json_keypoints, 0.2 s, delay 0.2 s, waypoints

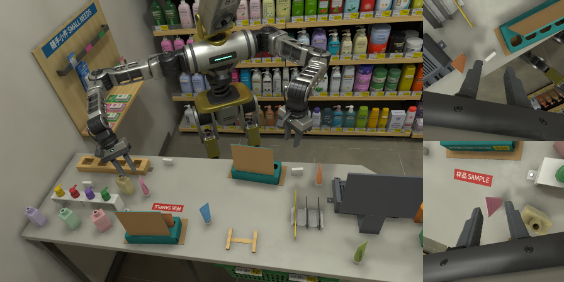R 407 -483 167, 36 21 -91, 0 -97 -23, 34. L 550 118 240, -3 -7 -100, -94 -34 5, 33. Base. Camera 1286 -220 1027, -73 6 -68, 22 96 -15
{"right": {"points": [363.9, -508.8, 276.4, 406.7, -457.2, 173.2, 406.6, -509.8, 161.0]}, "left": {"points": [553.9, 126.1, 359.5, 525.1, 109.2, 241.2, 575.2, 127.4, 238.4]}, "base": [0.0, 0.0, 0.000]}

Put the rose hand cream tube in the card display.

{"right": {"points": [364.5, -509.0, 276.4, 407.1, -457.1, 173.4, 407.0, -509.6, 161.0]}, "left": {"points": [577.1, 175.4, 330.2, 551.9, 147.1, 213.3, 592.4, 181.4, 208.4]}, "base": [0.0, 0.1, 0.000]}
